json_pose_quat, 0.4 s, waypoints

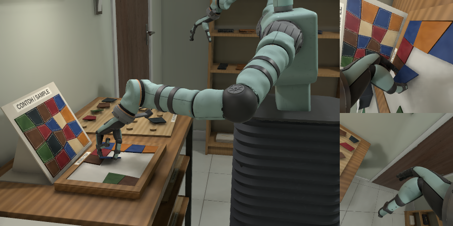R 361 -376 275, 0 0 -100, 91 -42 0, 81, tips 13 -10 103, 18 89 104, 3 90 105. L 519 445 40, -4 35 -94, -99 11 8, 19, tips 12 -15 104, 13 -58 106, 6 -36 55. Base. Camera 146 1393 486, 19 -93 -30, -98 -20 0
{"right": {"position": [0.361, -0.376, 0.275], "rotation": [0.000, -0.843, -0.538, -0.001], "gripper": 0.081, "thumb": [0.013, -0.010, 0.103], "index": [0.018, 0.089, 0.104], "middle": [0.003, 0.090, 0.105]}, "left": {"position": [0.519, 0.445, 0.040], "rotation": [0.102, -0.652, 0.737, 0.147], "gripper": 0.019, "thumb": [0.012, -0.015, 0.104], "index": [0.013, -0.058, 0.106], "middle": [0.006, -0.036, 0.055]}, "base": [0.000, 0.000, 0.000]}

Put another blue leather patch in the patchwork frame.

{"right": {"position": [0.360, -0.376, 0.275], "rotation": [0.001, -0.843, -0.538, -0.002]}, "left": {"position": [0.520, 0.443, 0.039], "rotation": [0.102, -0.651, 0.737, 0.147], "gripper": 0.005, "thumb": [0.013, -0.023, 0.103], "index": [0.014, -0.050, 0.104], "middle": [0.006, -0.036, 0.054]}}
